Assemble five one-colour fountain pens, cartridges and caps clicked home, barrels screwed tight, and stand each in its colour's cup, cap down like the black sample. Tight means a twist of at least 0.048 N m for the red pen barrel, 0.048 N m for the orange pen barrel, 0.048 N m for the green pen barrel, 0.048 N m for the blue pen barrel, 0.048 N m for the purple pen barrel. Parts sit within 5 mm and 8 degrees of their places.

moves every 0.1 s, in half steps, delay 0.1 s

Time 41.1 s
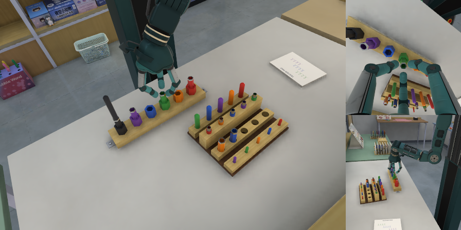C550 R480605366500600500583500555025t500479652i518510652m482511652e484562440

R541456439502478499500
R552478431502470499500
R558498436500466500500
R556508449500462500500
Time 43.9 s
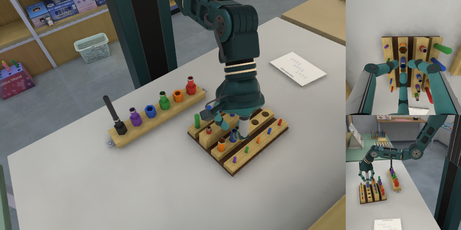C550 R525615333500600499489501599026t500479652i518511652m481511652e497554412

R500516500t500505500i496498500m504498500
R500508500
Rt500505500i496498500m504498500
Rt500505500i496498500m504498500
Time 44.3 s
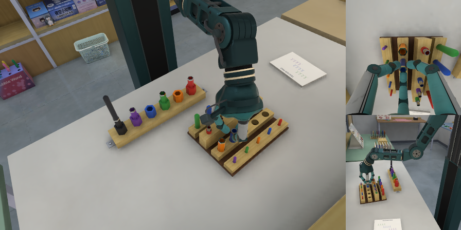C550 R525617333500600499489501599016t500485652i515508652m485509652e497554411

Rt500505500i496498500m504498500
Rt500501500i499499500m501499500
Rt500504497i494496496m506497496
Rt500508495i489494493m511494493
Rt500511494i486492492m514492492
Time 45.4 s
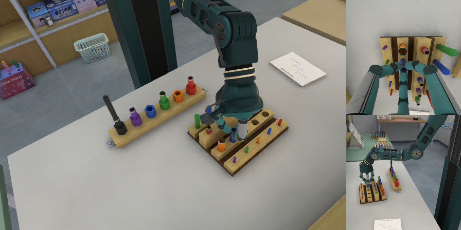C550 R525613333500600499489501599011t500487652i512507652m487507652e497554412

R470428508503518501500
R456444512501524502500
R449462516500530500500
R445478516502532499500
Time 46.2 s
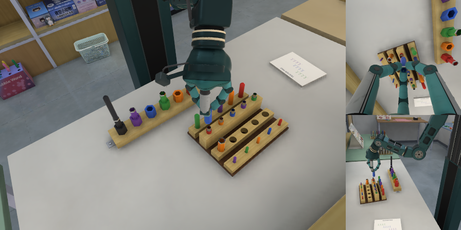C550 R506598338500600500527500596011t500487652i512507652m487507652e492557417

R441502518500534500500
R440504516500534500500
R440504516501534502500
R441504518501536502500
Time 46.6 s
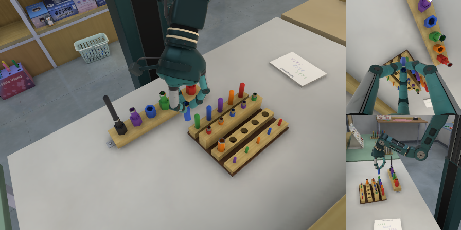C550 R493598342501600500550500586011t500487652i512507652m487507652e488558419

R441504522500536500500
R441502530500534500500
R440502539501534502500
R440504556501532502500
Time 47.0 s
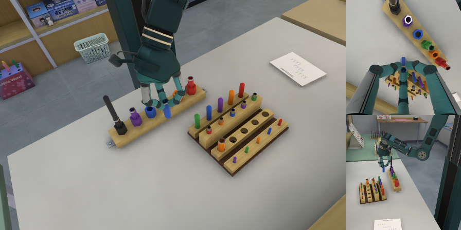C550 R480599347501600500571500571011t500487652i512507652m487507652e485559424

R444508567501528502500
R459520556501522502500
R475530537500514500500
R489526518
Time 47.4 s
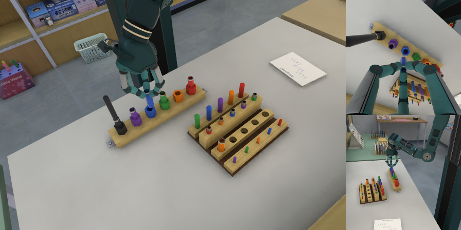C550 R470602359500600500583500556011t500487652i512507652m487507652e483561433

R498514504
R501508497501500502500
hold
hold
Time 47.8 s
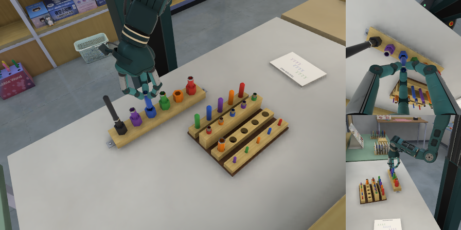C550 R469605360500600500584500555011t500487652i512507652m487507652e483562434

hold
R500502500
R499504498
R497508499
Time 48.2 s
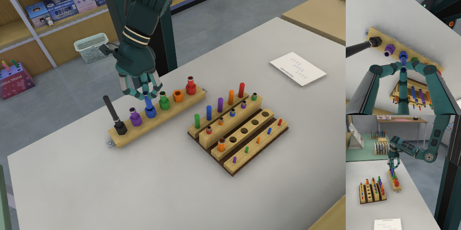C550 R469605360500600500584500555011t500487652i512507652m487507652e483562434

R497510499
R500512500
R500512500
R500512500
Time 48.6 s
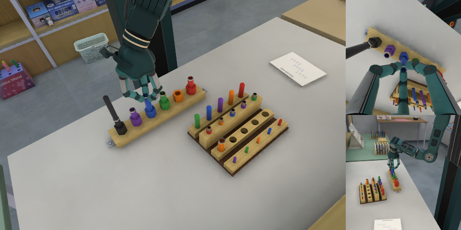C550 R469607360500600500584500555011t500487652i512507652m487507652e483562434

R500510500
R500510500
R500512500
R500512500
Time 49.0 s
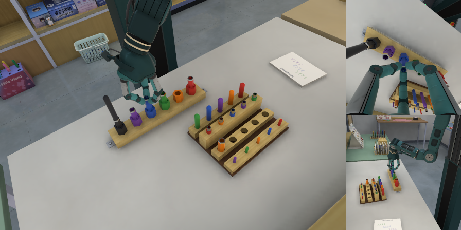C550 R469610360500600500584500555011t500487652i512507652m487507652e483562435

R500512500
R500512500
R500512500
R500510500
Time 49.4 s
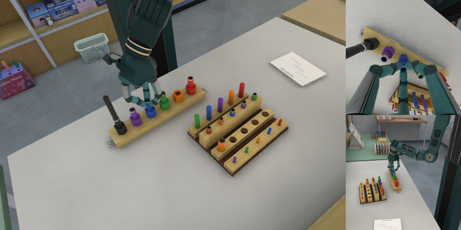C550 R469612360500600500584500555011t500487652i512507652m487507652e483562435

R500510500
hold
R500500500
hold
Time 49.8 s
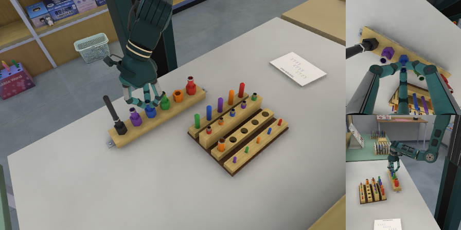C550 R469613360500600500584500555011t500488652i512507652m487507652e483562435

hold
hold
hold
hold
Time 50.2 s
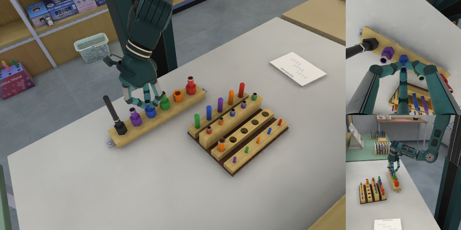C550 R469613360500600500584500555011t500488652i512507652m487507652e483562435

Rt500508496i489493494m510493494
Rt500503499i495497498m504497498
R500500500t500499500i501500500m499500500
Rt500499500
R500498500t500498500i501501500m499501500
Rt500498500i502501500m498501500
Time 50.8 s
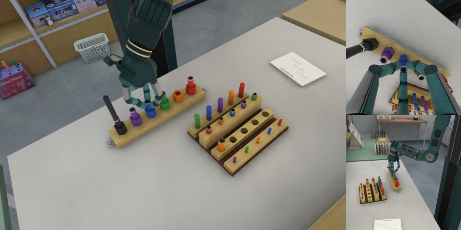C550 R469613360500600500584500555015t500485652i514508652m486508652e483562435

R502494499t500495500i504502500m496502500
R502488499t500495500i504502500m496502500
R502464496t500496500m498501500
R506442490
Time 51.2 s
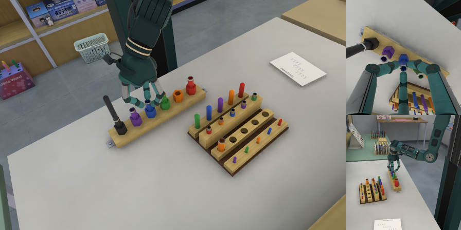C550 R469609360500600500584500555024t500480652i517510652m482510652e483562435

R520440467t500499500
R538454441502498499500m499500500
R557478428
R573500426500498500500
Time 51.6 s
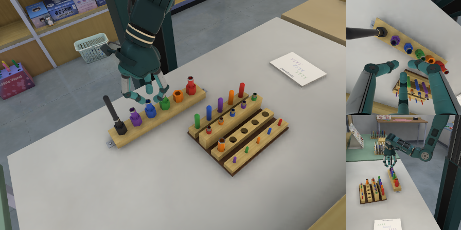C550 R476600349500600500583500555025t500479652i518510652m482511652e485559422

R585516435500496500500
R590520444
R594522450499496498500
R593522453
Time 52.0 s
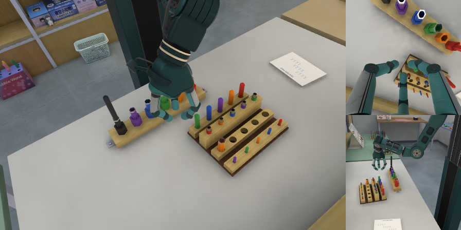C550 R495604337500600501582500558025t500479652i518510652m481511652e493554410

R591524457499496498500
R583524459
R569524467
R552524474498498501500
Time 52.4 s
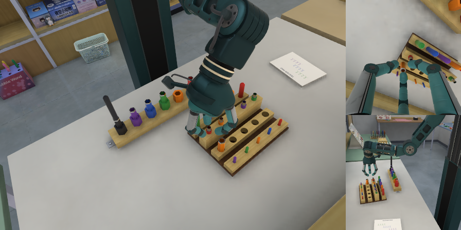C550 R513609328500600501581500559025t500479652i518510652m481511652e502546399

R527518487
R509510495499498498500
R500504500
R498502501
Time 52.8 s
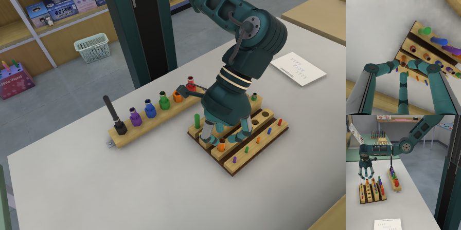C550 R517612326500600500580500560025t500479652i518510652m481511652e505544397

R498502501
hold
hold
hold
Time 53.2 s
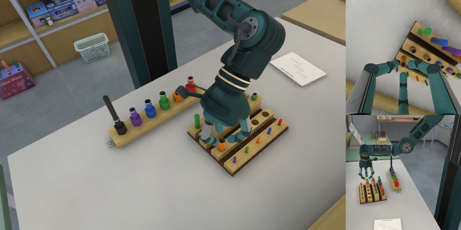C550 R516612326500600500580500560025t500479652i518510652m481511652e504544397

R501508502
R501516502
R501522502
R500522500t500502500i498499500m502499500
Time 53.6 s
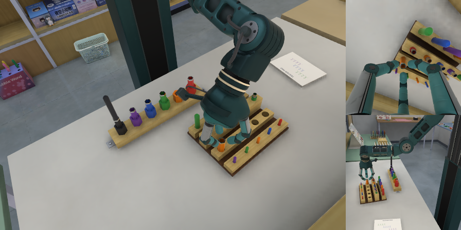C550 R516615327500600500580500560025t500479652i518510652m481511652e505544396

R500516500t500504500i496498500m503498500
R502508499498500501500t500504500
Rt500504500i496498500m504498500
R500500500t500504500i496498500m504498500
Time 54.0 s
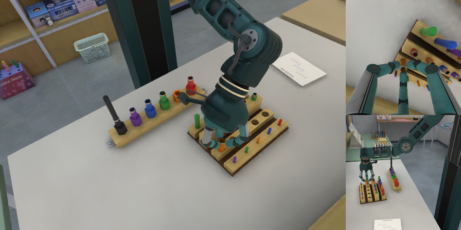C550 R517617327500600500580500560017t500484652i514508652m485509652e505543396

Rt500504500i496498500
Rt500504500i496497500m504498500
Rt500503498i495497497m504497497
Rt500507496i490494494m510495494
Rt500510494i486492491m513492492
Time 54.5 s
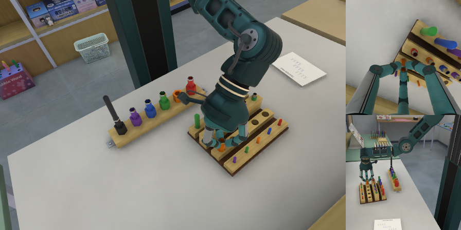C550 R516617327500600500580500560012t500486652i512507653m487508652e505543396

Ri487493492
hold
hold
R500472500
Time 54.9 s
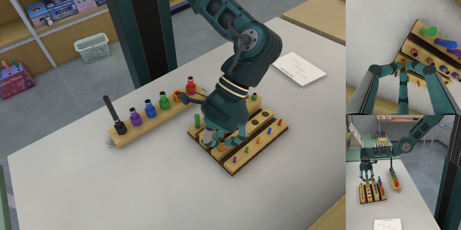C550 R516617327500600500580500560011t500487652i511507652m487507652e505543396

R498444501
R493428511502500499500
R485428527502502499500
R476436546
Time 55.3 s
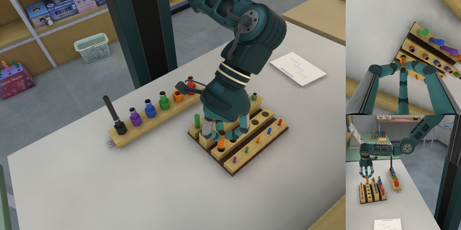C550 R516605328500600500580500560011t500487652i511507652m487507652e503547400

R464452562501504502500
R456468576
R453482583503504501500
R451492586502504499500
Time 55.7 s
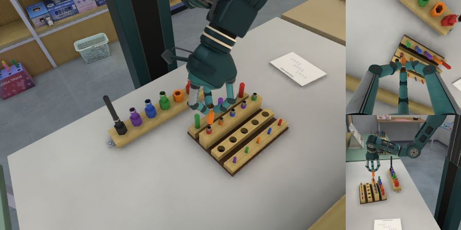C550 R508596342500600499581500558011t500487652i511507652m487507652e497555413

R449498587502504499500
R451502586503504501500
R455508582501504502500
R458516575501504502500
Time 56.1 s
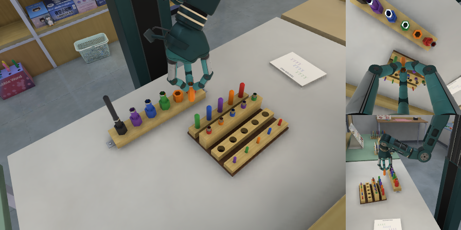C550 R497596360500600500583500556011t500487652i511507652m487507652e489561430

R463524568501504502500
R474534547
R484540528
R493530511
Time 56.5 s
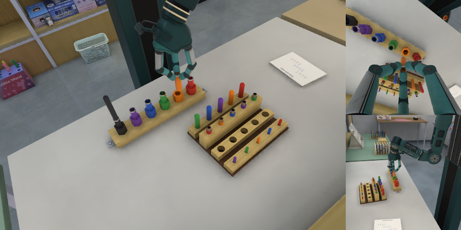C550 R490601372500600500584500554011t500487652i511507652m487507652e484562442

R499516503
R502506499
R500504500
hold
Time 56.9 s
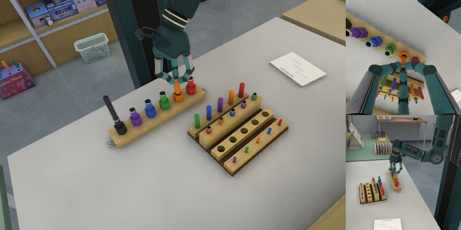C550 R490605373500600500584500554011t500487652i511507652m487507652e484562443

hold
hold
R499500498
R496504500
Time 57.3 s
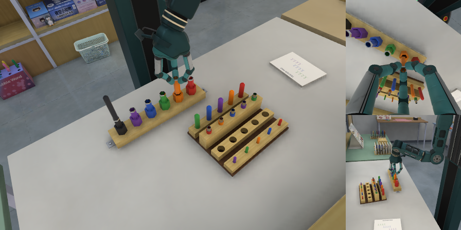C550 R490605373500600500584500554011t500487652i511507652m487507652e484562443

R494508501
R497510502
R498510501
R501512502
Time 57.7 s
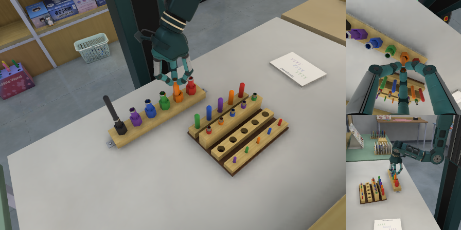C550 R489606373500600500584500554011t500487651i511507652m487507651e484562444

R500500500
hold
hold
hold
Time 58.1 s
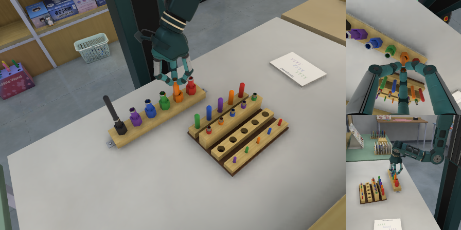C550 R489606373500600500584500554011t500487651i511507652m487507651e484562444

hold
hold
R501500502501496497500
R501498502501492497500
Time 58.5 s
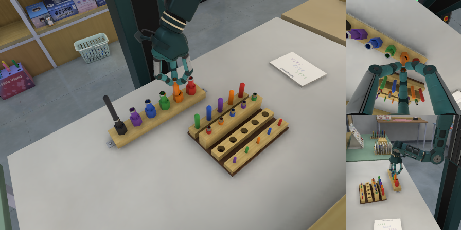C550 R489606373500600500584500555011t500487651i511507652m487507651e484562444

R501498502500490500500
R500498500500488500500
R500500500500488500500
R500500500500490500500
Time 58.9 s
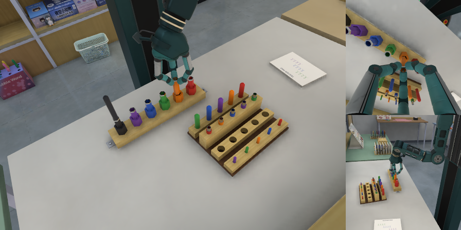C550 R489606373501600500579499562011t500487651i511507652m487507651e483562445

hold
hold
hold
R500504500
R500510500
